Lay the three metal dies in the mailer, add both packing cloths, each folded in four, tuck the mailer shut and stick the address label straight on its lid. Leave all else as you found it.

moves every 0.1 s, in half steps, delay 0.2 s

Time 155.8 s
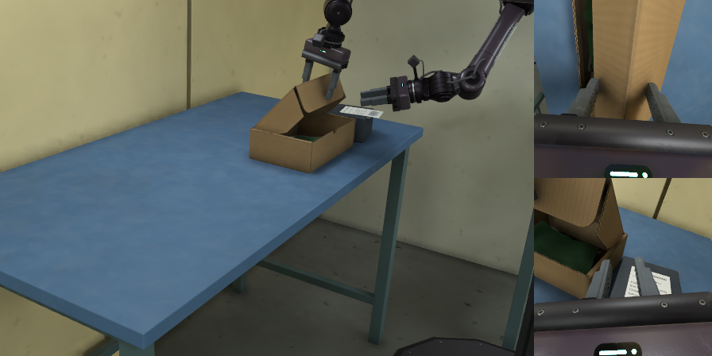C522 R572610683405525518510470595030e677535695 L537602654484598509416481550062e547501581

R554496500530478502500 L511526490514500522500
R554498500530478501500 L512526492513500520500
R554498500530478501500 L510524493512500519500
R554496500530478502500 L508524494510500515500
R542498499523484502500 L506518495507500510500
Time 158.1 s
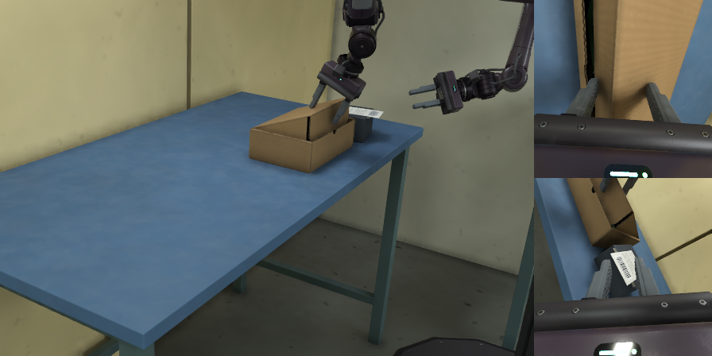C522 R608610685403520484474417549030e689522701 L542615651467592519421462547063e547508577

R555500499530478502500
R558500499530478502500
R552498500528480502500
R530498498516486501500
R510498497
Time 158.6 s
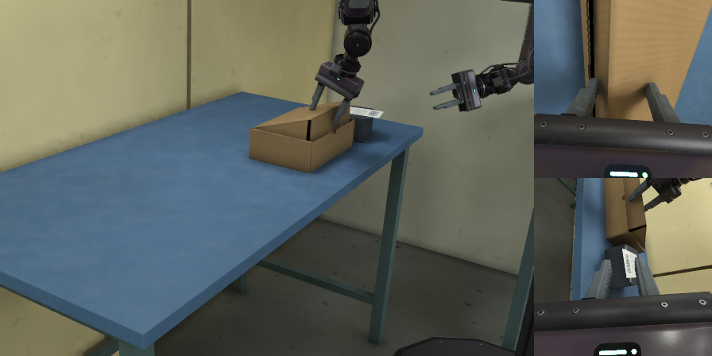C522 R624610685408526470468407517030e691517703 L542616651471594517419467548063e548509578

hold
hold
L502500495496500493514
L505500493494500488500
L507500492491500487500
L509500491490500485500
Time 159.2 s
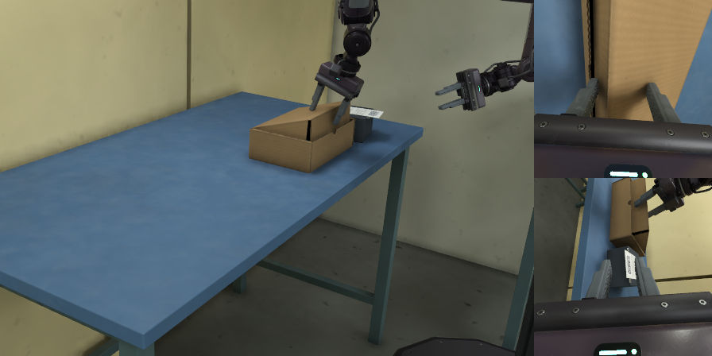C522 R626610685409527468468406512030e692515704 L542616651473595516418469549063e548509578

L510502493491500482500
L510504493491500482500
L512520492490500485500
L510532493492500488500
L508534494495500491500
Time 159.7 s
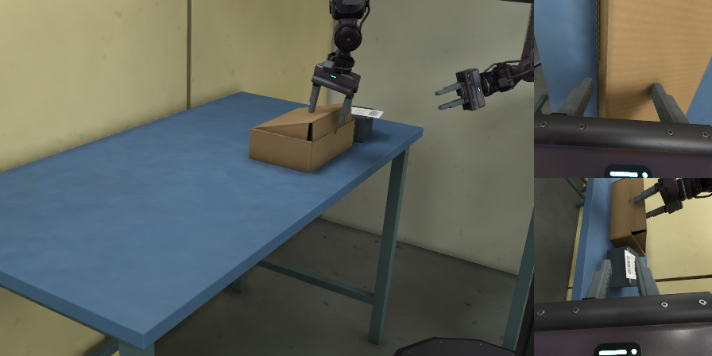C522 R626610685409527468468406512030e692515704 L544616650487599508415485551077e549509580

L504528495497500495500
L503518496
hold
hold
L504472494
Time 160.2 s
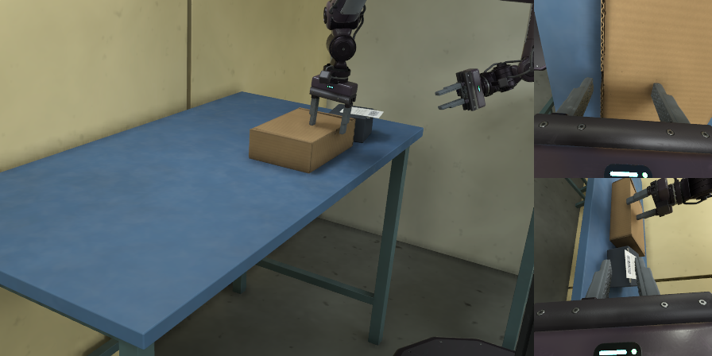C522 R626610685409527468468406512030e692515704 L545623649493600504414492551077e554514584

L503442487499500498470
R501498497 L493432470499500498500
L491442446e457460450
L488450428498500496500e456462437
L488454419e461468428
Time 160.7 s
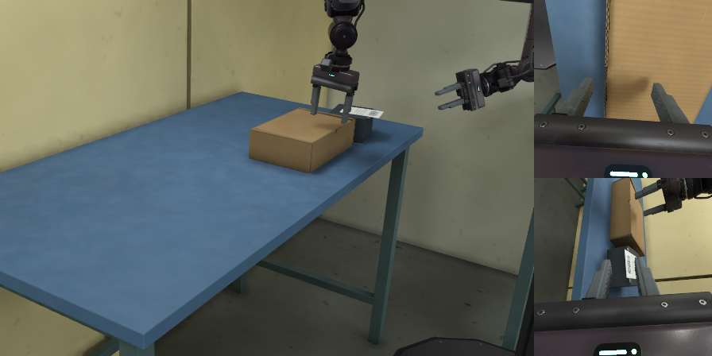C522 R626610685409527468468406512030e692515704 L545614647494600503414493551077e548509579

L487456417498500496500e467470427
L485456418498500496500e472470424
L485456418498498496500e478468421
L488460423
L493476452499500498500
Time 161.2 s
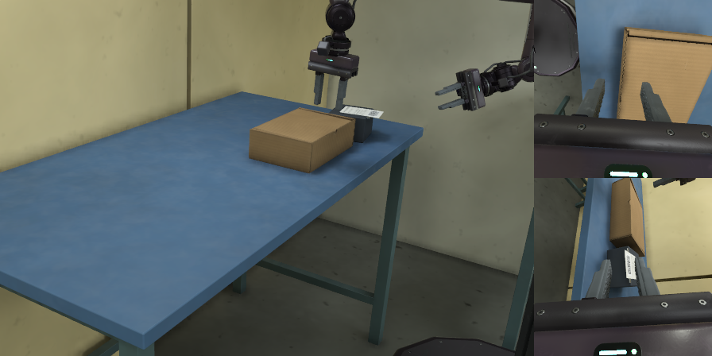C522 R626610685409527468468406512030e692515704 L541601626496600503414496551047e537499558

hold
L501500497
L502500499
hold
B507500500
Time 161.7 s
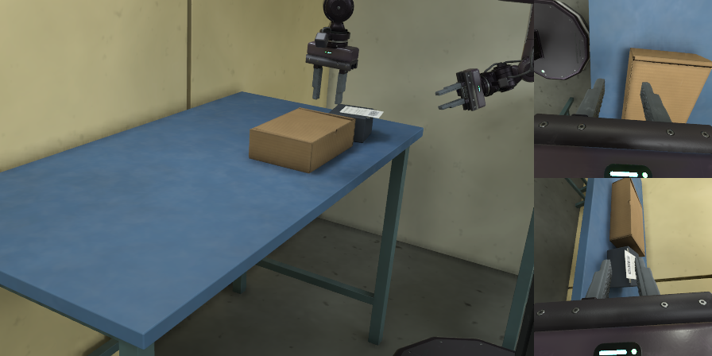C522 R626610685409527468468406512030e692515704 L539596616498600502414497551047e535495548

B517501500
B528502499
B536502499
B541502499
B541502500
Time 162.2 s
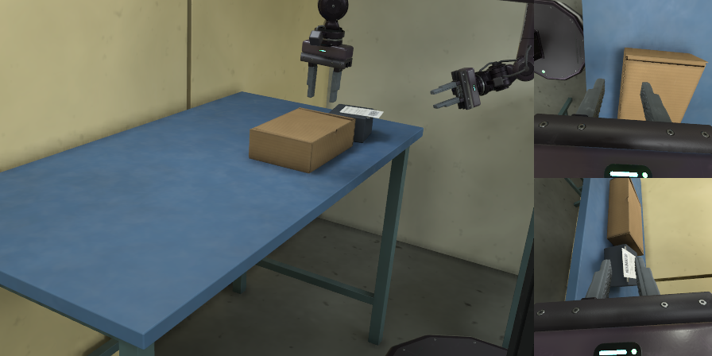C522 R621610688409527468468406512030e686515707 L535595618497600502414497551047e529495551

B535502499
B526501499
B515500500
hold
hold
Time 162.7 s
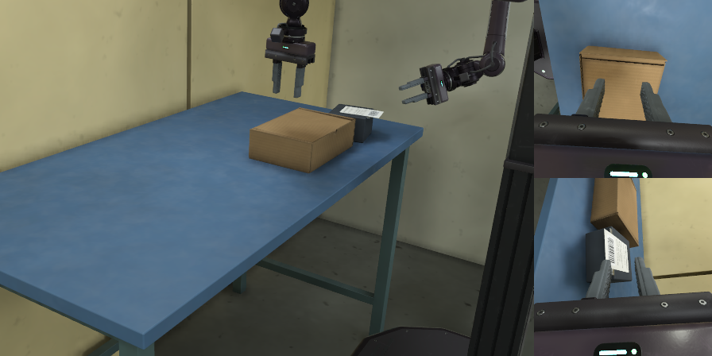C522 R602610698409527468467406512030e669515716 L515597629498600501414498551047e512495560

hold
hold
hold
hold
hold
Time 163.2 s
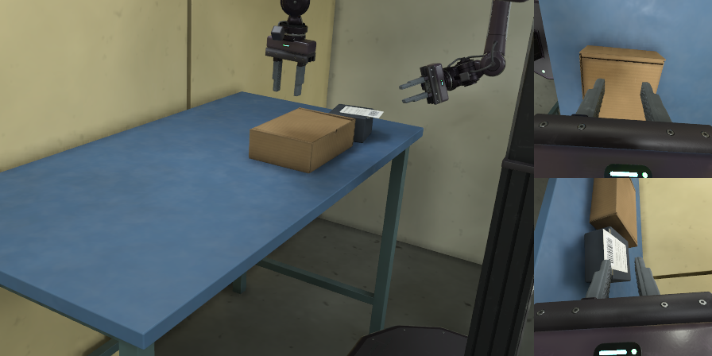C522 R603610698409527468468406512030e668515717 L516595628497600502414497551047e511495561

hold
hold
hold
R481522489
R464546482500498500500
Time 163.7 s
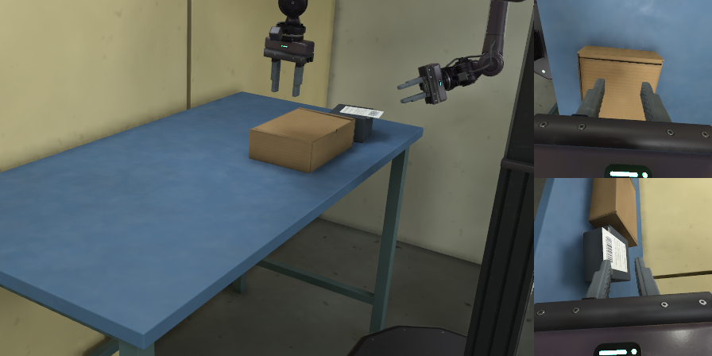C522 R602610698409527468468406512030e668515717 L515596629498600502414497551047e511495561

R460550480
R461542482
R463528481502500499500
R467514483
R466508486
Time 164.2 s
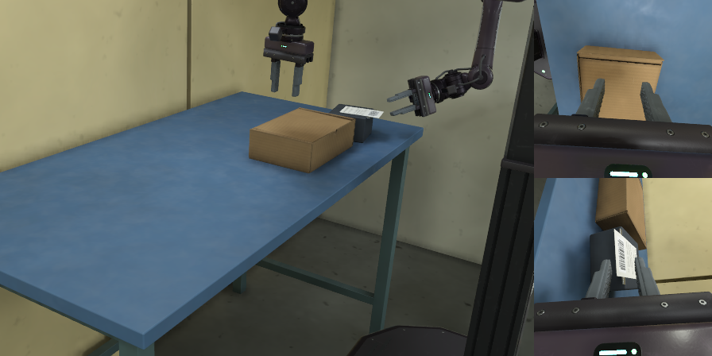C522 R594620695410527467468406512030e663526713 L515596629498600502414497551047e511495561

R468508485
R479504490
hold
hold
R504500498500500500470
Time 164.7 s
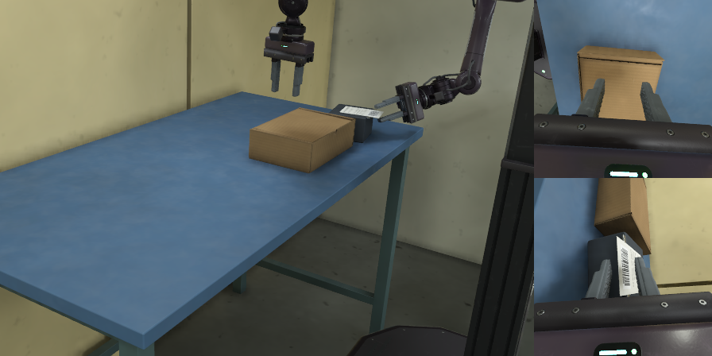C522 R586623691410527467468406512030e659529712 L515596629498600502414497551047e511495561

hold
hold
hold
hold
hold
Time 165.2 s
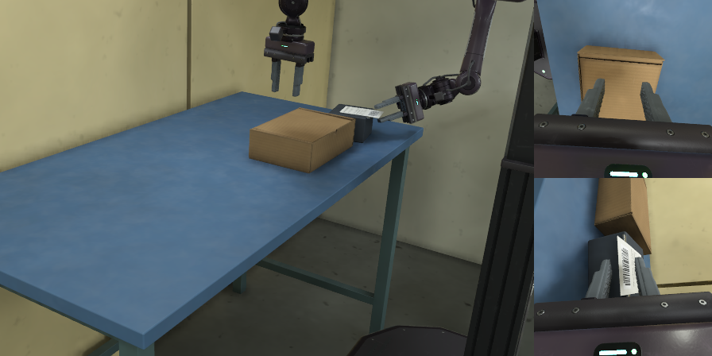C522 R586623691410527467467406512030e659529712 L515596629498600502414497551047e511495561

R501498497
hold
hold
hold
hold
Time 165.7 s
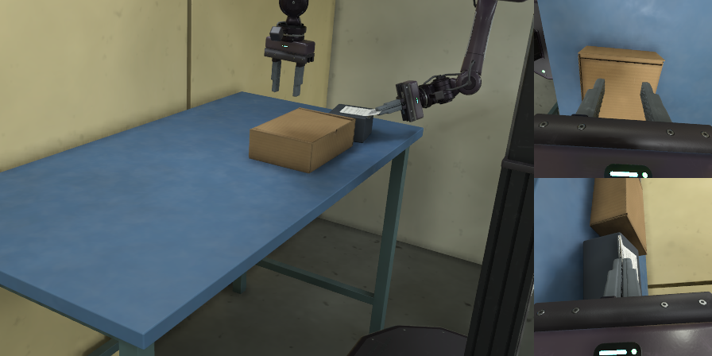C522 R585621691409525467470405511001e659529711 L515596629498600502414497551047e511495561

hold
R516500492
R531488486
R548470480
R544450484
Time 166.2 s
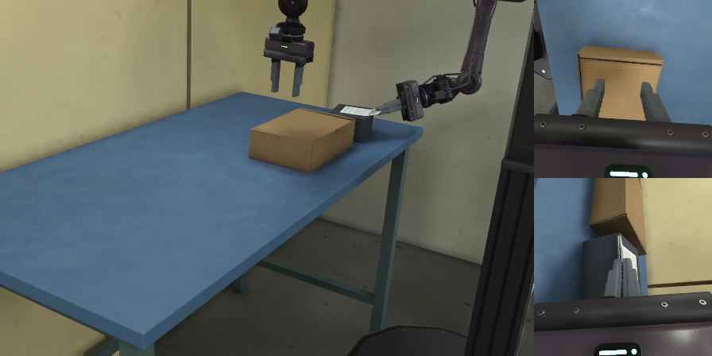C522 R587621691409526467469406511000e659529712 L515596629498600502414497551047e511495561

R541438484
R538432483e527436522
R537432484
R533436485
R521460489
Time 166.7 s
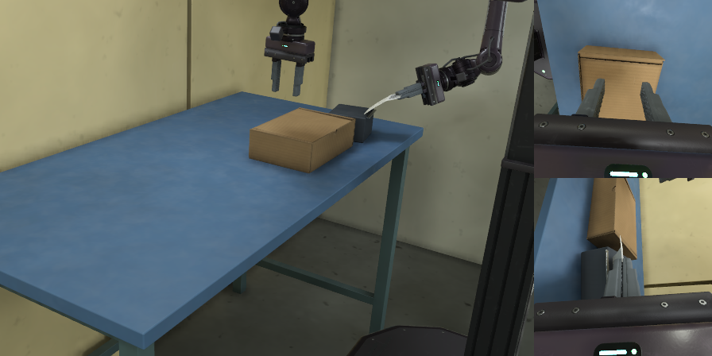C522 R598606687410528468467406512000e667514718 L515596629498600502414497551047e511495561

R508484494501498502500
hold
hold
hold
hold
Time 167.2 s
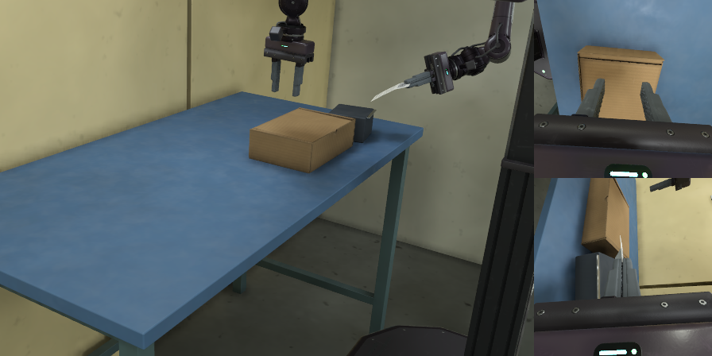C522 R602599685410527467468406511000e672505719 L515596629498600502414497551047e511495561

R460498475500504500500
R419498452500508500500
R403498442500508500500
R404498444500508500500
R405496445500508500500
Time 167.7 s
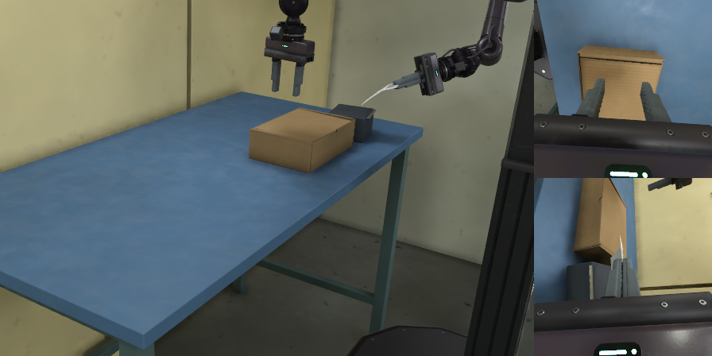C522 R590599679408527470468406513000e670508719 L515596629498600502414497551047e511495561

R408496444500508500500
R408496444500510500500
R406498445502510499500e441550485
R406498445502508499500e435550482
R407498446500508500500e435550475
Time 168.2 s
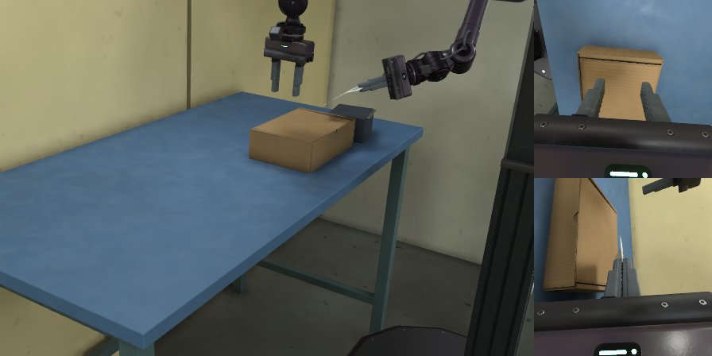C522 R564599664406527478470406516000e658520717 L515596629498600502414497551047e511495561

R410500447500510500500e437550469
R422508452500508500500
R451534466500504500500
R481558485
R502562495
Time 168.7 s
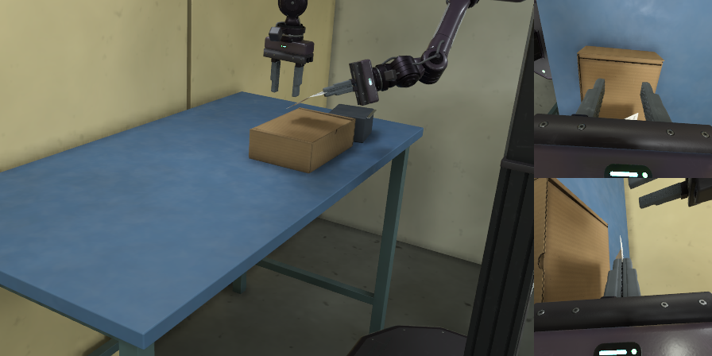C522 R540601651405526485471406518000e641534710 L515596629498600502414497551047e511495561

R507552496
R509544495
R509538495502502499513
R507522496
R504506498499500498500
